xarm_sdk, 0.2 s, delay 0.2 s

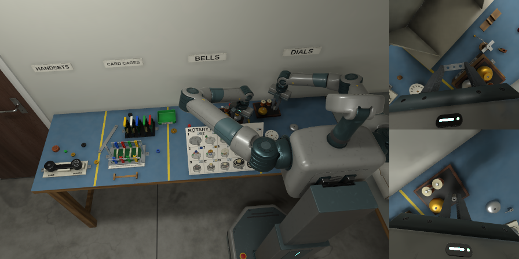R 679 -58 58, 0 0 -100, -65 -76 0, 15. L 513 225 108, -9 8 -99, 62 79 0, 65. Base. Camera -422 523 1421, 58 -3 -81, -7 -100 -2
right.set_servo_cartesian([678.6, -57.8, 58.4, -180.0, 0.3, -40.4])
right.set_gripper_position(98)
left.set_servo_cartesian([512.6, 225.3, 108.1, 179.8, -6.9, 142.0])
left.set_gripper_position(431)
base.move(0.0, 0.0, 0.0)

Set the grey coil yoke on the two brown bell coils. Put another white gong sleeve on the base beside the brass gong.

right.set_servo_cartesian([678.6, -57.6, 38.0, -179.9, 0.2, -40.4])
right.set_gripper_position(0)
left.set_servo_cartesian([512.7, 225.1, 108.1, 179.8, -7.0, 142.0])
left.set_gripper_position(364)
